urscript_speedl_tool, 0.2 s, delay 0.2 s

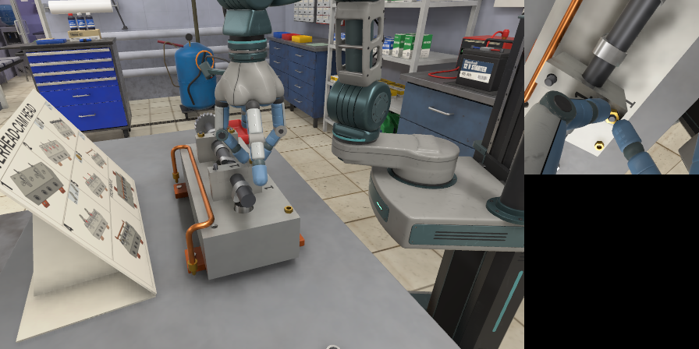R -24 236 529, 0 100 0, 99 0 12, 10, tips 0 -15 158, 124 0 139, 0 14 158, -124 0 138. Base. Camera 413, -1 47 88, 100 3 0

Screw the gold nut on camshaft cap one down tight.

speedl(in_tool([0.000, 0.000, 0.000, 0.00, 0.00, 0.00]), a=5)
rq_move(255)
set_thumb([0.000, 0.011, -0.012])
set_index([-0.007, 0.000, 0.006])
set_middle([0.000, -0.027, -0.021])
set_ring([0.008, 0.000, 0.006])
set_base([0.000, 0.000, 0.00])
